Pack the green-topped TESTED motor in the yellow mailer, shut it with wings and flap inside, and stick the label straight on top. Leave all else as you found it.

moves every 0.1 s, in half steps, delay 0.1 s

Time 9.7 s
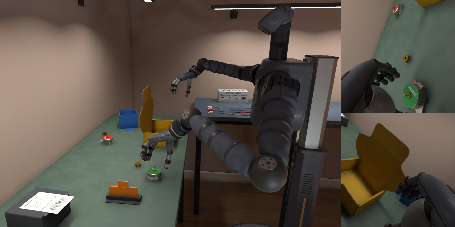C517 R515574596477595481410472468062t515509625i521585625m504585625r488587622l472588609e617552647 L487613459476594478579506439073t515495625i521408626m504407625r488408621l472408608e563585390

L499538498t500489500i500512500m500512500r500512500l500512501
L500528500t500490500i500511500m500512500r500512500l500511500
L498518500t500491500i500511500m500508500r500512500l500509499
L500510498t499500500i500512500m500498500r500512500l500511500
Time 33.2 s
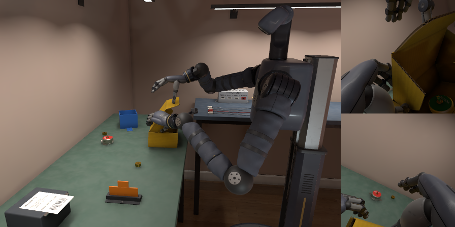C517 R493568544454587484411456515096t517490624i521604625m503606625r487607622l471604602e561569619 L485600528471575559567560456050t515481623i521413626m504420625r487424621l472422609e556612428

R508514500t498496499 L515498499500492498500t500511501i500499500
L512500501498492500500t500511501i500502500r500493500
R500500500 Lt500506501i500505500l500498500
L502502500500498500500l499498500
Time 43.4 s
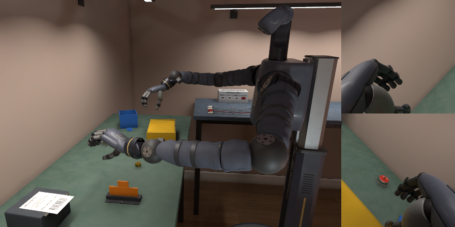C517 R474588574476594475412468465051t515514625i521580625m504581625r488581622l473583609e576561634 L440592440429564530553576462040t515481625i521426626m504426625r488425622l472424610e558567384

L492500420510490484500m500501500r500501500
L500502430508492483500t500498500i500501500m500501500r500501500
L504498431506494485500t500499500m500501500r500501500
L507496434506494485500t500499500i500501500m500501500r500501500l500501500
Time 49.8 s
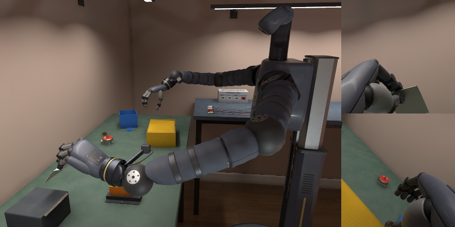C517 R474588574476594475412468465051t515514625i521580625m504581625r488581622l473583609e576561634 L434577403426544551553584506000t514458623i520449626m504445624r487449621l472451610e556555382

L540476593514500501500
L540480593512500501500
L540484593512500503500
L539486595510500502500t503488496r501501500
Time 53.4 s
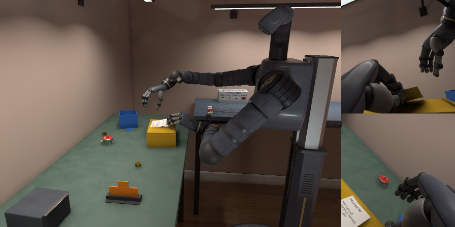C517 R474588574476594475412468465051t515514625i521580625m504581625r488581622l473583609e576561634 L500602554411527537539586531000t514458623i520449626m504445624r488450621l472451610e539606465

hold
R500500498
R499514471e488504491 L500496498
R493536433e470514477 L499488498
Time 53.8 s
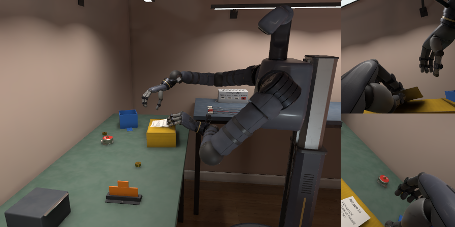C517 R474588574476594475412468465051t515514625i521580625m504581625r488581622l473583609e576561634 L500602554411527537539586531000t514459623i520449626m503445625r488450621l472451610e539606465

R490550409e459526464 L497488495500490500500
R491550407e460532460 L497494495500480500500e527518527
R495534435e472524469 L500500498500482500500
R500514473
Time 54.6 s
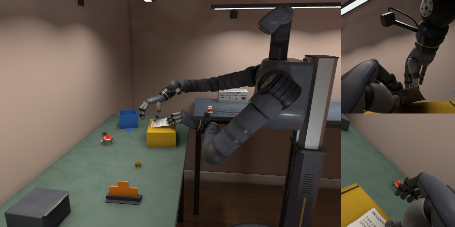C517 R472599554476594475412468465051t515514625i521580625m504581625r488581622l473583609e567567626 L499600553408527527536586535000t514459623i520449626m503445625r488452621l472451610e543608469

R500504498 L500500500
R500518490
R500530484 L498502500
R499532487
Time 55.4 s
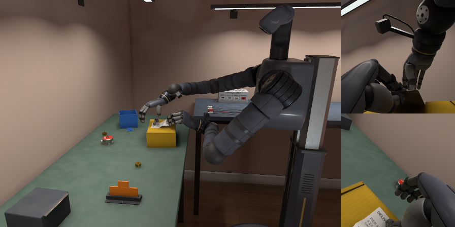C517 R473603552475594475412467465048t515518624i521580625m504581625r488581622l473583609e567570624 L499601553407527526535587535000t514460624i521450625m503444625r488452621l472451610e543608469

Rt500492500 Lt501503500i500495500m500497500r500495500l500496500
Rt499491501 Lt500505500i500493500m500495500r500492500l499494500
Rt499490501 Lt501508501i500490500r500489501l500489500
Rt499489501 Lt501509501m501497500
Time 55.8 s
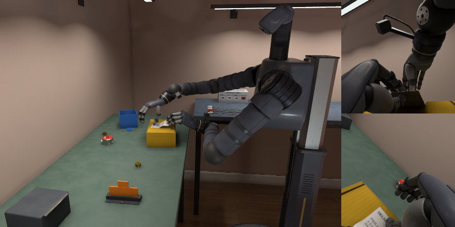C517 R472603552476594475412468465047t516519623i521580625m504581625r488581622l473583609e567570624 L499601553407527526535587536005t514463623i521445625m503441625r488447620l472447610e543608469

Rt499488501 Lt502509501r499494501l500492500
Rt499487501 Lt503507501l501496500
Rt498486501 Lt504505501
Rt498485501 L501502502r500499500
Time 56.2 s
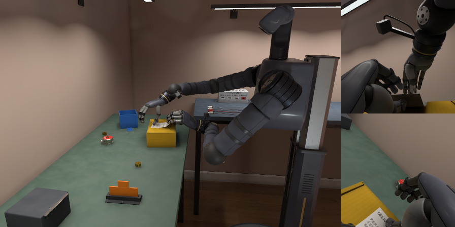C517 R472603551476594475412468465047t516518623i521580625m504581625r488581622l473583609e566570624 L499601552407527526535587536018t512471624i521438625m504438625r487438622l472436610e543608469

L505502503t504502500
Rt499484501 L507502504t503500500
L505500503
Rt498484500 L506500501t502497500
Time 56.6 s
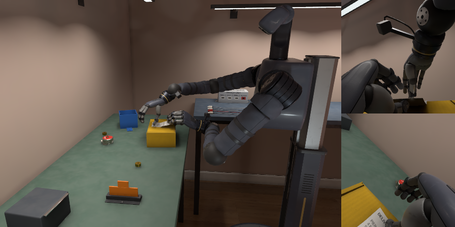C517 R472603551475594475412467465049t515516624i521580625m504581625r488581622l473583609e566570624 L500601553407527526535587536022t515474625i521438625m504438625r487437622l473436610e544609469

Rt498484500 L506500501t502497500
Rt498484500 Lt502496500
Rt498483500 Lt500496499
Lt498497500
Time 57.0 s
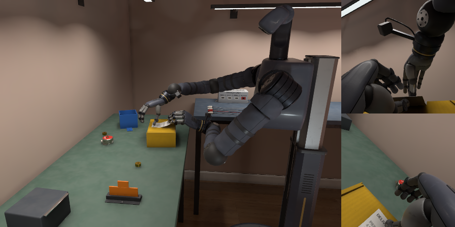C517 R472602551475594475412467465050t515516625i521580625m504581625r488581622l473583609e566570624 L501601553407527526535587536019t517471625i521438625m504438625r487437622l473436610e544609469

Rt498482499
hold
Rt498482499
Rt498481499 L495502503
hold
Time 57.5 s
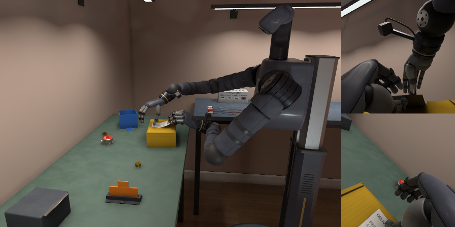C517 R472602551475594475412467465050t515515624i521580625m504581625r488581622l473583609e566570624 L501601553407527526535586536016t515469625i521438625m504438625r487437622l473436610e544609469

hold
L498502501
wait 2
L507500497499504498500
L520498492499510494500
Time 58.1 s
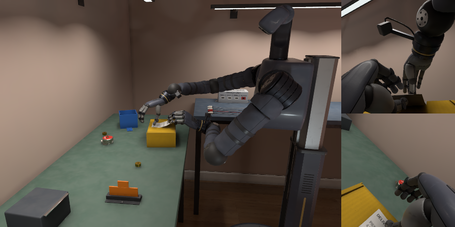C517 R472602551475594475412467465051t515515624i521580625m504581625r488581622l473583609e566570624 L501601553407527526535586536016t515469625i521438625m504438625r487437622l473436610e544609469

Rt497482499 L534498487499516487500
L542500485499518485500
R507522506 L541512491491516484500
R511518507 L530530503481510483500l500499500
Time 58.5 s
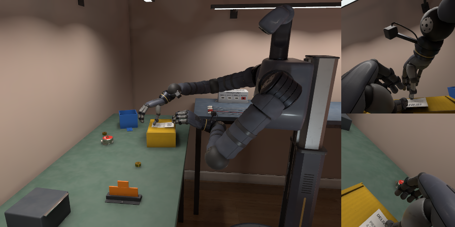C517 R472603551475594475412467465051t515515624i521580625m504581625r488581622l473583609e566570624 L508601551413534535545584531016t515469625i521438625m504438625r487437622l473436610e545610463

R515516508t498483499 L522538509475506484500
R521516507t499484498 L522540511476506486500t500501500r500499500e503504503
R536516504t500486498 L513538507482504490500
R551516503t501488499 L497536503491502494500i500499500m500499501
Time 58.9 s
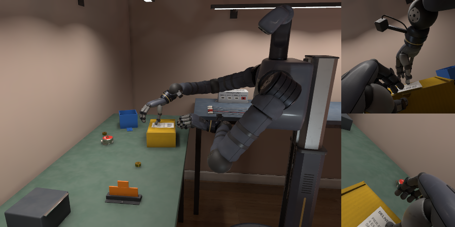C517 R474602552475594475412467465053t513512624i521580625m504581625r488581622l473583609e568570625 L515608551420549534556581515016t515469625i521438625m504438625r487437622l473435610e547612461

R559514503t502490500 L489536502
R561514502t502493500 L485532501m500499500
R562514500t503493500e538504523 L490522500
R560512499 L494510501
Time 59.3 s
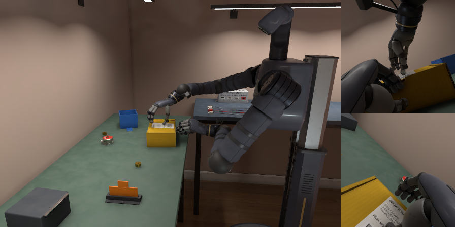C517 R485603552475594475412468465054t513511623i521580625m504581625r488581622l473583609e575572630 L513616552422553532559580511018t515469625i521437625m504437626r487436622l473435610e547613460

R544500498t503494500
R520484492
R473480485t501498500 L498500500m500499501
R421488480t499505502
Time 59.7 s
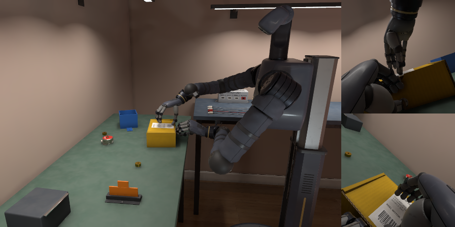C517 R494602551476594475412468465059t516506622i521580625m504581625r488581622l473583609e580571633 L513617552421553532558580511018t515469625i521437625m504437625r487436622l473435610e548613460

R390500477t499507502
R386502478
R422510484
R471522493e483500484
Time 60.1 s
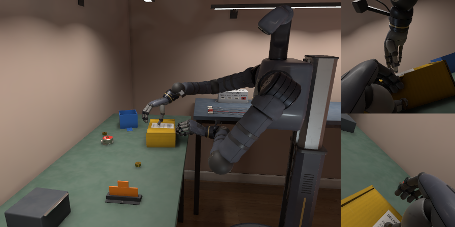C517 R474601547476594475412468465054t516512624i521580625m504581625r488581622l473583609e566570623 L513617552421553532559580511018t515469625i521437625m504437625r487436622l473435610e548613460

R506522501t499501500e505506503
R519516505
R534514502
R553512500t500492501
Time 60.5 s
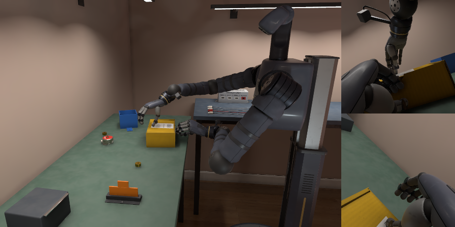C517 R472603546476594475412468465046t515520624i521580625m504581625r488581622l473583609e564571621 L513617552421553533559580511018t515469625i521437625m504436626r487436622l473435610e548613460

R567510501t501490501
R572510500t501488501
R569510502t501487501
R567510501t501487501
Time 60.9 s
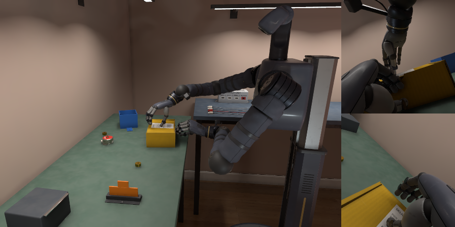C517 R484603546475594475412467465046t514519624i521580625m504581625r488581622l473583609e571573626 L513617552422553533559580511018t515469625i521437625m504436626r487436622l473435610e548613460

R551498520t501486501
R526484547t502486500
R476482552e512466521
R424490538t500502500
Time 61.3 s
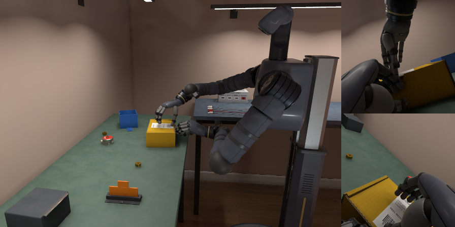C517 R494602550476594475412468465058t516507625i521580625m504581625r488581622l473583609e579572632 L513617552422553533559580511018t515469625i521437625m504436626r487436622l473435610e548613460

R392500524t499507500
R385502518t499508500
R421510514
R472520508
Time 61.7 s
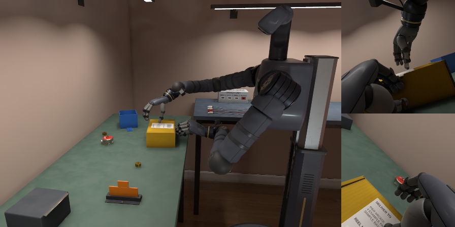C517 R474601557476594475412468465055t515511624i521580625m504581625r488581622l473583609e570568628 L512617552422553533559580511018t515469625i521437625m504437626r487436622l473435610e548613460

R507520504
R520516503t500501500
R535514500t500497501
R554512498t500493501
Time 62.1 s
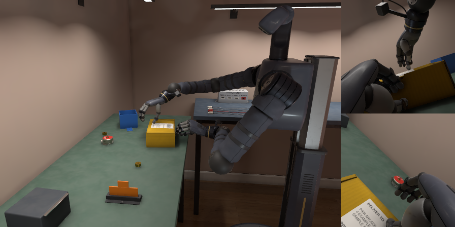C517 R472603558475594475412467465046t515519624i521580625m504581625r488581622l473583609e569569627 L513617552421553533559580511018t515469625i521437625m504436626r487436622l473435610e548613460

R568510499t501491501
R572510500t501488501e547502529
R570510500t501487501
R568510499t501487501
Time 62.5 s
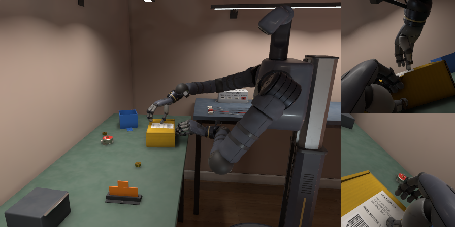C517 R484603558475594475412467465046t515519624i521580625m504581625r488581622l473583609e577570632 L513617552422553533559580511018t515469625i521437625m504436626r487436622l473435610e548613460

R551510500t501487501
R527510500t501487500
Rt501487500
hold
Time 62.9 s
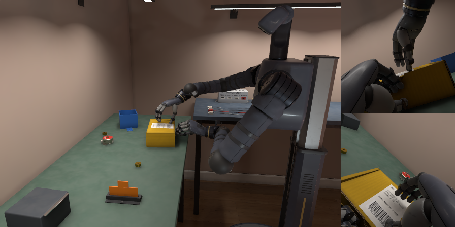C517 R494603558475594475412467465050t515516625i521580625m504581625r488581622l473583609e584570635 L513617552422553533559580511018t515469625i521437625m504436626r487436622l473435610e548613460

Rt501488500
hold
hold
Rt501489500 L502498500
hold
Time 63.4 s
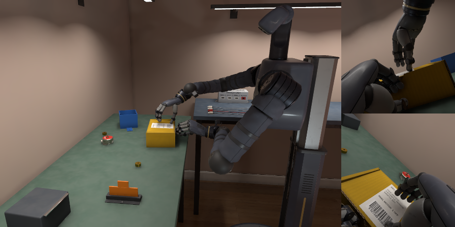C517 R494603558475594475412468465052t515513624i521580625m504581625r488581622l473583609e584569635 L513617552422553533559580511018t515469625i521437625m504436626r487436622l473435610e548613460

L502500500
hold
hold
R505496503 L512490491499500498500t500503500i500498500m500498500r500497500l500497500
R507476512t501487500i500504500m500503500r500503500l500504500 L524478475497502497500t500504500i500497500m500497500l500496500
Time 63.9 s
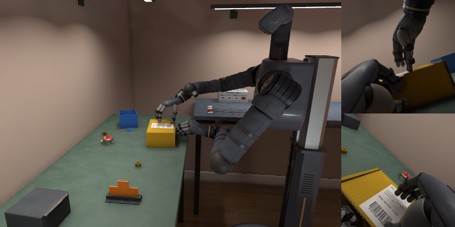C517 R494603558476594475412468465053t515512624i521580625m504581625r488581622l473583609e584569636 L513617552422553533559580511018t515469625i521437625m504436626r487436622l473435610e548613460

R509454531 L526462449494506488500t500505500i500495500m500495500r500495500l500494500e487494452
R510440547t499500500i500506500m500506500r500506500l500504500 L521452427490510479500t500503500i500497500m500497500r500498500l500497500e477484429
R510434556498500501500t499505500 L516444415487514475500t500506500i500494500m500494500r500494500l500494500e478476419
R509434558t499502500i500507500m500507500r500507500l500506499 L512444412485514474500t500503500i500498500m500498500r500497500l500498500e484474418
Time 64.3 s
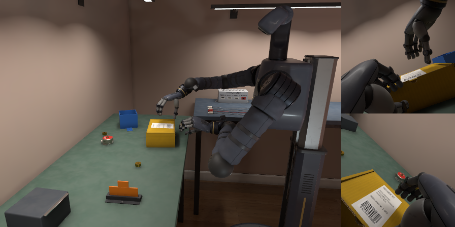C517 R495595564476594475412468465069t516500624i521584625m504584625r488584622l473587609e588564639 L518610542428561533566575505027t515474625i521432625m504432626r487432622l473430610e546612450

R509434560500500502500i500505500 L512444412485514474500t500507500i500493500m500494500r500493500l500494500e504482421
R507440557t500499500 L514448421485512474500e517492434
R506462536 L511468451491508486500e515498462
L504488482i500499500
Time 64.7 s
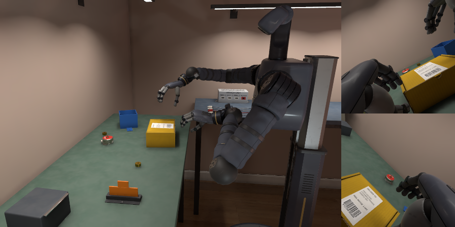C517 R497581577474593474413466465073t515503624i521590626m504590625r487591622l473592608e595556643 L522599523445577532579560490039t515480625i521426625m504427626r487426622l473424610e545608434

L498500500500500500500
hold
R500500500
hold
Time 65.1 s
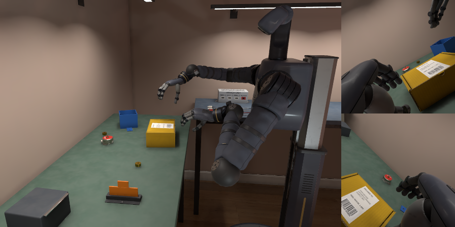C517 R497579578475593474412466465073t515503624i521591626m504591625r487591622l473593608e596555644 L522597521447579532580559488042t515482625i521425625m504425626r487424622l473423610e546608432

hold
hold
hold
hold
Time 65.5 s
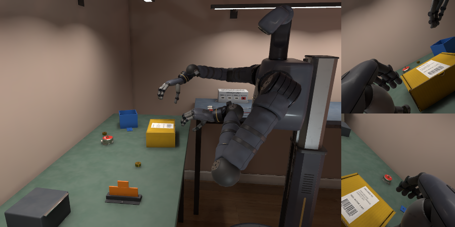C517 R497579578475593474412466465073t515503624i521591626m504591625r487591622l473593608e596555644 L522597521447578532580559488042t515482625i521425625m504425626r487424622l473423610e546608432

hold
hold
hold
hold
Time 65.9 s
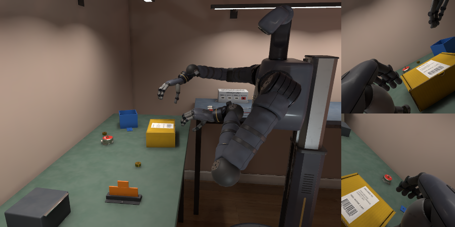C517 R497579578475593474412466465073t515503624i521591626m504591625r487591622l473593608e596555644 L522597521447578532580559488042t515482625i521425625m504425626r487424622l473423610e546608432

hold
hold
hold
hold
